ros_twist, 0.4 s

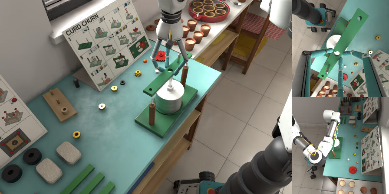R 377 -269 1013, -1 -2 -100, 89 -46 0, 30, tips 0 -35 199, 11 8 198, -12 8 198. Base. Camera 370 333 1556, 9 -64 -76, -99 -14 0

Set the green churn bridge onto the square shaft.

twist: {linear: {x: -0.011, y: 0.007, z: -0.019}, angular: {x: -0.02, y: 0.01, z: 0.01}}
gripper: {position: 0.015}
thumb: {thumb_x: 0.000, thumb_y: 0.000, thumb_z: 0.000}
index: {index_x: 0.000, index_y: 0.000, index_z: 0.000}
middle: {middle_x: 0.000, middle_y: 0.000, middle_z: 0.000}
cmd_vel: {linear: {x: 0.000, y: 0.000}, angular: {z: 0.000}}
